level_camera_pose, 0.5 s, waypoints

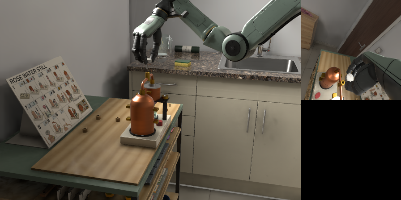R -8 321 1393, -4 100 -2, -76 -4 -65, 24, tips 19 34 149, 31 77 150, 8 77 149, -14 52 67. Base. Camera 1504, 0 33 94, 100 -1 0
R498580598496600498424496435024t500500500i500500500m500500500r500500500 B500500500

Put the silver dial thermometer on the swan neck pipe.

R497581598497600498424496435009t502513497i499493498m500495498 B495500500
